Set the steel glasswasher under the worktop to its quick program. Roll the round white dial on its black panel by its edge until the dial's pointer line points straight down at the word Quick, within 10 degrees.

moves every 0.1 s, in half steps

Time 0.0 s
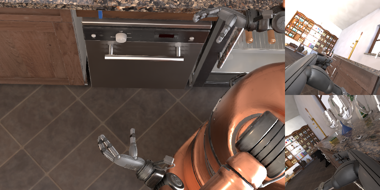C569 R559759402422508438438504579081t513490603i518589604m503590605r489590602e647702447 L496795331468500595590530530081t513510603i518411604m503411605r489410602e524743253

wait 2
Li501500500r500509501
Lm501500500r500536496
Li502500500m502500500r502554473
Lr502545457
Lr502523461
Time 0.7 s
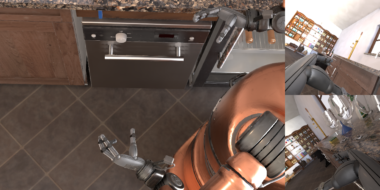C569 R559759402422508438438504579081t513490603i518589604m503590605r489590602e647702447 L496795331468500595590530530081t513510603i519411604m505411605r491463580e524743253

hold
Lr500501493
Lt500499500i500501500m500501500r500499495
L498504509500500494500t500495501i500508501m500505500
L493512521504502484500
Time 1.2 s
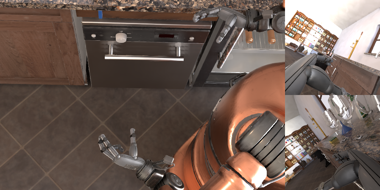C569 R559759402422508438438504579081t513490603i518589604m503590605r489590602e647702447 L496795331468501595591528530081t513509604i520414605m505412605r491467556e523743253

L489520534506502476500t500493501m500505500
L488524545506502469500t500497501i500501500m500501500
L488528551507502465500t500491501i500503500m500503500
L488528551506504463500t500499500i500501500m500501500
L489528551506504463500t500493501i500504501m500504501r500500499
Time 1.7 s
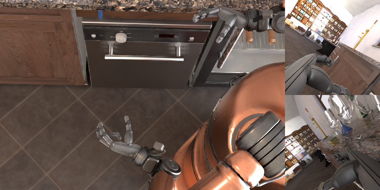C569 R559759402422508438438504578081t513490603i518589604m503590605r489590602e647702447 L493802343471504596596500529068t513500605i520421605m505417605r491466555e519745259

L490528553506502463500t500502499i500499500m500501500r501500500
L492528552506502463500m500502500
L492528552506502463500r500500501
L494528552507502465500t500502500
L496526553507502465500i500499500
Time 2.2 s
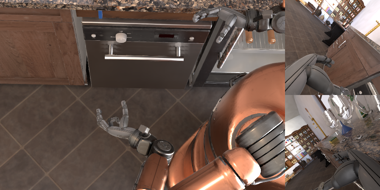C569 R559759402422508438438504578081t513490603i518589604m503590605r489590602e647702447 L490810357475507596590466526069t513502604i520420605m505419605r492466556e515747267

L496526553506504463500
L498526552506504463500
L498524552507502465500
L500524552506502463500
L500522552506502463500
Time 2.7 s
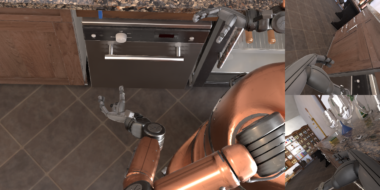C569 R559759402422508438438504578081t513490603i518589604m503590605r489590602e647702447 L490817371479508598574436521070t513502605i520419605m505419605r491466556e510748276

L501522554506504463500
L501522554507504465500
L503522553507502465500
L505520553506502463500
L505518555508504462500
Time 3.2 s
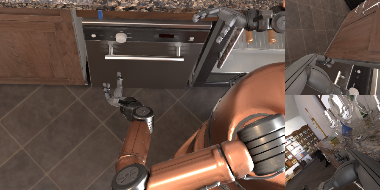C569 R559759402422508438438504579081t513490603i518589604m503590605r489590602e647702447 L491823386484508598549414515070t513502605i520419605m505419605r491466556e507749287

L505516555509504464500
L505516553507502465500
L505514553506502463500
L507514554506504463500
L507512554507504465500
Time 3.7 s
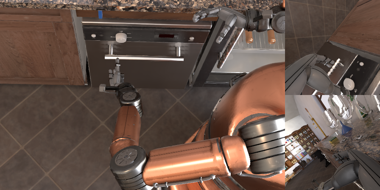C569 R559759402422508438438504579081t513490603i518589604m503590605r489590602e647702447 L492827401489505599517402507070t513502605i520419605m505419605r491466556e506751298

L507510554507502465500
L506510552506502463500
L506508552506504463500
L505506546506502469500
L503504534504502478500
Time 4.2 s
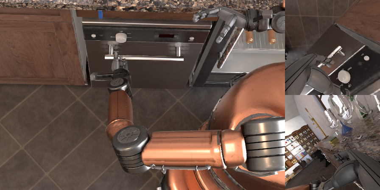C569 R559759402422508438438504579081t513490603i518589604m503590605r489590602e647702447 L494830414493502600485401501070t513502605i520419605m505419605r491466556e507753312

L503502518503502487500
L500500506501500496500
hold
hold
L502500501500500500500i500501500m500501500
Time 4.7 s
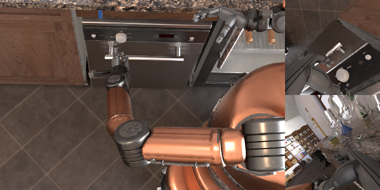C569 R559759402422508438438504578081t513490603i518589604m503590605r489590602e647702447 L494830417493501600479402500070t513502605i520419605m505419605r491466556e507753315

L507510510500500492500t500496500i500505500m500505500
L510520522499500484500
L511520532500500477500i500505500m500505500
L508516535501500475500t500497500i500505500m500505500
L506510536501500473500t500497500i500505500m500505500
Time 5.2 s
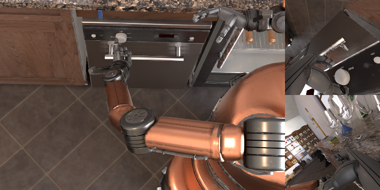C569 R559759402422508438438504578081t513490603i518589604m503590605r489590602e647702447 L496834424493502600462408499059t513497605i520426605m505426605r491466556e510756324

L503506532501500473500t500497500i500505500m500505500
L501502527501500475500t500497500i500505500m500505500
L501500518500500477500t500497500i500505500m500505500
L501498510499500484500t500497500i500505500m500505500
L500498506501500487500t500497500i500505500m500505500
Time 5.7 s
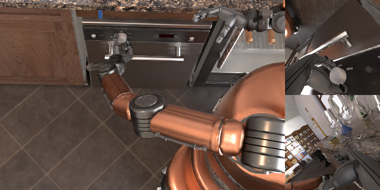C569 R559759402422508438438504578081t513490603i518589604m503590605r489590602e647702447 L497835430494503600444417499047t513493605i520434605m505434605r491466556e516759335

Lt500497500i500505500m500505500
L500500500t500496500i500505500m500505500
Lt500496500i500505500m500505500
Lt500496500i500505500m500501500
Lt500495500i500501500
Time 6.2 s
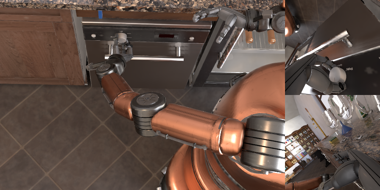C569 R559759402422508438438504578081t513490603i518589604m503590605r489590602e647702447 L497835430494503600443418499037t513488605i520439606m505438606r491466556e517759336

L500498500499500502500t500495500
L500498500499500511500t500495500i500499500
L500500500500500521500t500495500
L500500500500500529500t500492499i500505499m500505499r500500499
L500498500500500535500t501479494i499512497m500511496r500500498
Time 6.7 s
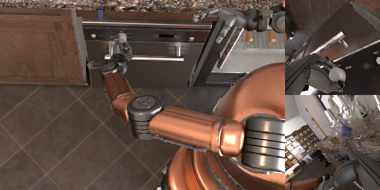C569 R559759402422508438438504578081t513490603i518589604m503590605r489590602e647702447 L497835430494503600457410500033t514484605i520439605m505438606r491466555e514758333

L500498500501502539500t502467488i498518495m500518493r500500497
L500500500501502541500t501465486i498519494m500518493
L499500498499500540500t500465486i498520494m500519493r500500498
L499500498499500540500t499465486r500500498
L499500498501500539500t498465486r500500498
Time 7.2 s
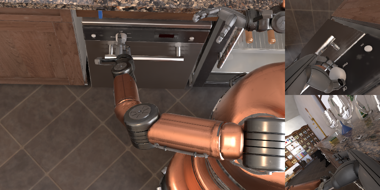C569 R559759402422508438438504578081t513490603i518589604m503590605r489590602e647702447 L497835430494501600493400500030t516483605i521441605m505440605r492466552e513759328

L500500500501500539500t498468488i497517495m499517494r500500498
L500500500499500540500t498475492i498513497m499513496r500500498
L500500500499500540500r500500498
L500500500501500539500t499472491i498514496m500514495r500499498
L500500500501500539500t499469489i497516496m500516494r500499498e520528490
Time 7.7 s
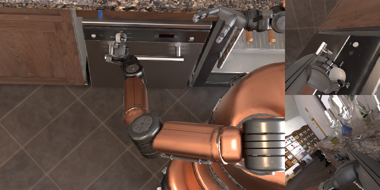C569 R559759402422508438438504578081t513490603i518589604m503590605r489590602e647702447 L497835430495499600529404500030t514483605i521441605m505440605r491466549e517766323

L499500498499500540500t500466487i497518495m500518493
L501500498499500540500t501464485i497518494r500499499e515516500
L502502499499500540500t501464485r500499499e511508509
L502502499499502540500e505500519
L502502499498502538500e503494524
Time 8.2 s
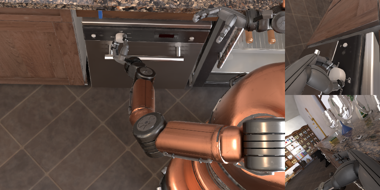C569 R559759402422508438438504578081t513490603i518589604m503590605r489590602e647702447 L497835430496498600562422501030t514483605i520441605m504440605r491464547e520769324

L502504499498500538500e503492532
L502504499498500538500e505490538
L502504499499500540500e510490541
L502504499499500540500t497464485e514492544
L501504498499500540500e520498542
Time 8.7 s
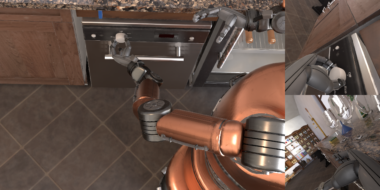C569 R559759402422508438438504578081t513490603i518589604m503590605r489590602e647702447 L497834430498497600586449501030t516483605i519441605m504440605r491464547e522767334

L501504498496500538500
L503508497496500537500t496465485e531504543
L505514496496500528500e534492561
L501508498497500519500e533486564
L499506498499500511500e524490539
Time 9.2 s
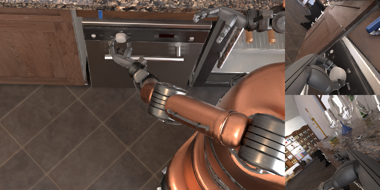C569 R559759402422508438438504578081t513490603i518589604m503590605r489590602e647702447 L497834430499497600597474500030t516483604i520440605m505440605r491464547e529765347

L499506498
Lt495464485
R500498500
hold
hold
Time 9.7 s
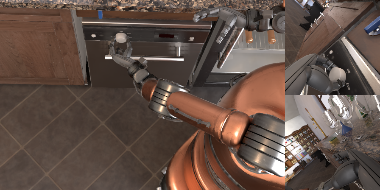C569 R559759402422508438438504578081t513490603i518589604m503590605r489590602e648702447 L497834430499497600597475500030t514483604i520441605m505440606r491464547e530765349

hold
L501508498497498497500t499471491i499515496m500514495
L501508498496500495500t498488498i500506499m500506499
L501508498498500494500t500501500i500499500m500499500
L501508498500500492500t500503500i499497500m500497500
L502506499500500485500t499504500i499495500m500495500
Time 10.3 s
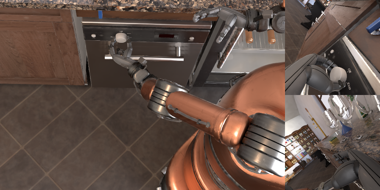C569 R559759402422508438438504578081t513490603i518589604m503590605r489590602e647702447 L497835430499498600596471501035t515486605i520438606m505438606r491464547e529764349

L500500500500500479500t498511499i499488499m500489499r500501503
L500498500500500471500t498509499i499488499m500492499r500502505
L498498501501500466500t499505500i500494500r500502506
L498498501500500465500t499500500i501500500m500499500r500501505
L500498500500500463500t500498500r500500504
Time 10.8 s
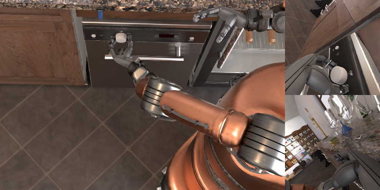C569 R559759402422508438438504578081t513490603i518589604m503590605r489590602e648702447 L497835430498498600585447501053t513494604i520428605m505429605r492466553e523758348

L500498500500500463500t500498500i500502500
L500498500500500465500
L500500500500500465500
L500500500502500464500
L500498500502500464500
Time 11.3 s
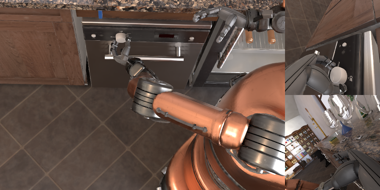C569 R559759402422508438438504578081t513490603i518589604m503590605r489590602e648702447 L497835430497498600562422500050t513492604i520430605m505429605r492466555e517752345

L499498498500500465500
L500498500500500465500
L502500499500500463500
L500498500500500463500
L500498500500500465500
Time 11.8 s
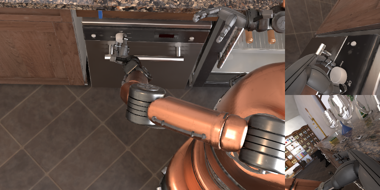C569 R559759402422508438438504578081t513490603i518589604m503590605r489590602e648702447 L497835430495499600532405501050t513492604i520430605m505429605r492466555e513750339

L500498500502500464500
L502500501502500464500
L502498501501500466500
L500498500500500469500
L496498499500500469500
